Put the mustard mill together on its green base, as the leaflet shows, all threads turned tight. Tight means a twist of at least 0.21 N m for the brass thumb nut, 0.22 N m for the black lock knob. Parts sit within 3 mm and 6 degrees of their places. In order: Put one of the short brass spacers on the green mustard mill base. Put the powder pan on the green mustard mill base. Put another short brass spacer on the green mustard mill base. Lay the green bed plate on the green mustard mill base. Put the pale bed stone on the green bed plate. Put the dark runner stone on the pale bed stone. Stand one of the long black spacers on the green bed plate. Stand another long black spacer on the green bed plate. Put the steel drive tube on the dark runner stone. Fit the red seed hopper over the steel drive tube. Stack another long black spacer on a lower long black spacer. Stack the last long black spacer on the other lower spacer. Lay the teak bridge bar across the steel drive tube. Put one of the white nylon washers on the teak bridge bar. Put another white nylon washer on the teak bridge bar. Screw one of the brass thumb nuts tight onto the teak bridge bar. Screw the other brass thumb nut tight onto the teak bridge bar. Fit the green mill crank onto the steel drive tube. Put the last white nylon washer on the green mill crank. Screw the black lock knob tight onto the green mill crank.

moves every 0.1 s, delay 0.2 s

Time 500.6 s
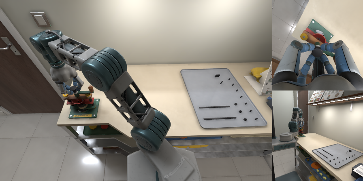C551 R417629359500600500600500498033t500473657i526500657m500526657r474500657e478561320 E497552

R500500500500444500500i502500500m500502500r498500500
R500500500500444500500t500498500m500502500
R500500500500445500500e503506507
R500500500500445500500r499500500
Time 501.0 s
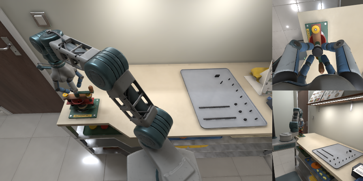C551 R417628359500600500568500573039t500471657i529500657m500529657r471500657e479562321 E497552

R501500501500444500500
R500500500500444500500
R499500499500445499500
R500500500500445500500
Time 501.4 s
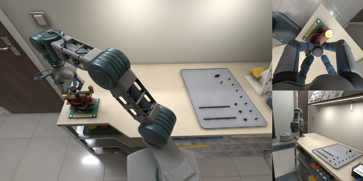C551 R417628359500600500492500600042t500470657i530500657m500530657r470500657e481564323 E497552

R500500500500444500500
R501500500500444500500
R500500500500445500500
R500500500500445500500
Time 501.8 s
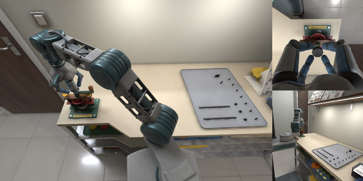C551 R417628359500600500421500561042t500470657i530500657m500530657r470500657e481565324 E497552

R501500500500444499500
R500499500500444500500
R500500499500445500500
R500500500500445500500e501504502
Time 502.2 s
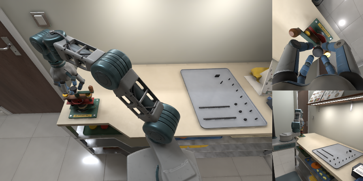C551 R417628359500600500402500482042t500470657i530500657m500530657r470500657e481567326 E497552

R500500500500445500500
R500500500500444500500e500503502
R501500500500444500500e500504501
R500500500500445500500e501506502
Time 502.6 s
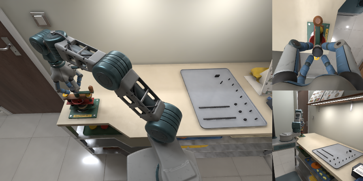C551 R417629359500600500447500415042t500470657i530500657m500530657r470500657e482569327 E497552

R500500500500445500500
R500500500500444500500
R501500501500448501500
R500500500500468501500
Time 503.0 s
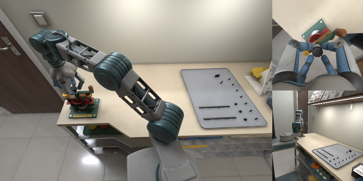C551 R417628359500600500527500404042t500470657i530500657m500530657r470500657e482571329 E497552

hold
R500500500500499500500
hold
hold
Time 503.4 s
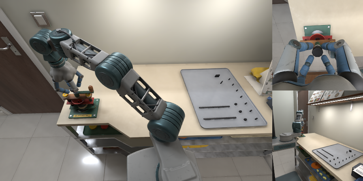C551 R417628359500600500570500429042t500470657i530500657m500530657r470500657e482572331 E497552

R500502499t500505500i496500500m500495500r505500500
R500503499500504500500
R501502500500523500500t500505500r505500500
R501500501500544500500t500504500i496500500m500496500r505500500
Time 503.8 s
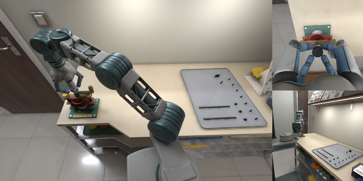C551 R417629359500600500569500428037t500472657i528500657m500528657r472500657e482573331 E497552

R500500500500554500500t500499500m500500501r500500501e499490488
R500500500500556500500t500504498i495500498m500494497r507500497e496481485
R500499500500556500500t500508496i490500495m500487494r514500493
R500500500500555500500t500513494i484500492m500482491r519500490
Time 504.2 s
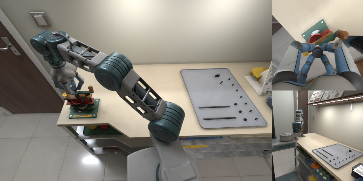C551 R417629359500600500512500401033t500474658i525500657m500526658r474500658e482571328 E497552

R501499500500555500500i484500492r517500492e498494497
R501499500500556500500
R501499500500556500500
R501499500500555500500
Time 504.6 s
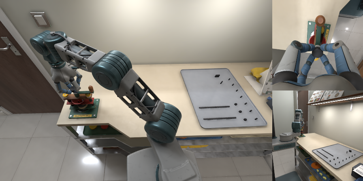C551 R417630359500600500435500424029t500476656i524500656m500524657r476500657e482568326 E497552

R501499500500555499500
R501499500500556500500
R501499500500556500500
R501499500500555500500
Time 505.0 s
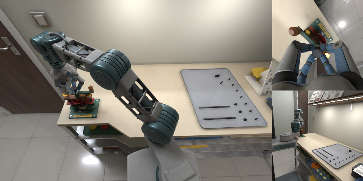C551 R417630359500600500400500497029t500476656i524500656m500524657r476500657e481566325 E497552

R501499500500555500500
R501499500500556500500
R501499500500556500500
R501499500500555500500
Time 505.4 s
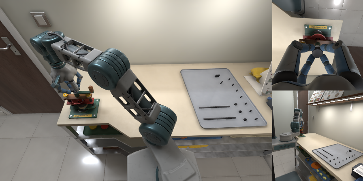C551 R417630359500600500431500572029t500476656i524500656m500524657r476500657e480564324 E497552

R501499500500555500500
R501499500500556500500
R501499500500556500500
R501499500500555501500
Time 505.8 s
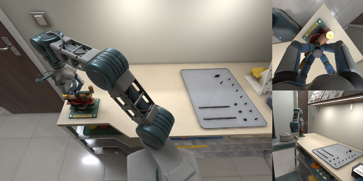C551 R417630359500600500506500600029t500476656i524500656m500524657r476500657e480563322 E497552

R501499500500555500500
R500499500500556500500
R500499500500556500500t500511496m500484493r517500492
R501499500501556500500
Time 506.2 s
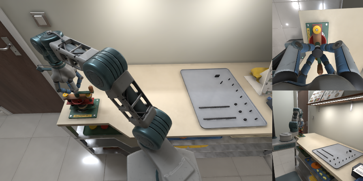C551 R417630359500600500578500563029t500476656i524500656m500524657r476500657e479562321 E497552

R500499500500556500500
R500499500500552500500
R500499500500532500500
R501499500501512500500
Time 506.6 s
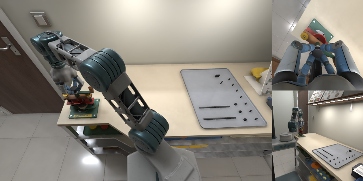C551 R417630359500600500599500484029t500476657i524500656m500524657r476500657e477560319 E497552

Rt500509496i487500494m500487494r515500493
Rt500507497i490500496m500490496r512500495
Rt500505498i492500497m500492497r509500496
R500497500t500502499i497500499m500497499r503500499
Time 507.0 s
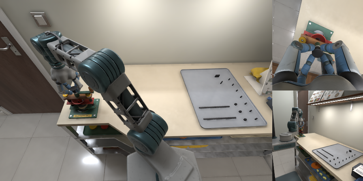C551 R417630359500600500594500466030t500475657i525500656m500524657r476500657e477560318 E497552

R500494500500496500500t500499500i501500500m500501500r499500500
R500494500500477500500t500497500i503500500m500503500r497500500e504502505
R501497500500456500500t500497500i503500500m500503500r497500500
R501500501499446500500r497500500
R500501500499444500500t500498500m500503500r497500500
